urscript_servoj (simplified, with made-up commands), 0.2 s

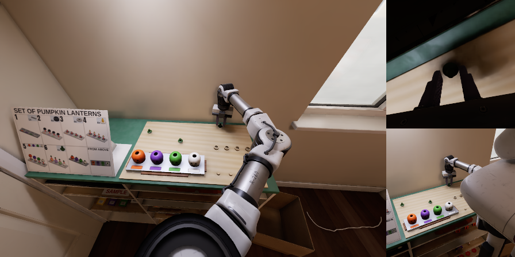R joints 53 91 -90 64 -90 91 -147, 847 -234 919, 0 -2 -100, -38 -92 1, 29. Torso joints 653. Base. Camera 253 -8 1450, 73 -7 -68, -9 -100 0
servoj([0.9182, 1.5840, -1.5650, 1.1086, -1.5768, 1.5832, -2.5616])
rq_move(187)
set_torso([0.653])
set_base([0.000, 0.000, 0.0000])

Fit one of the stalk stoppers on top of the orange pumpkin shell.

servoj([0.9191, 1.5803, -1.5673, 1.1101, -1.5794, 1.5782, -2.5609])
set_base([0.000, 0.000, 0.0001])
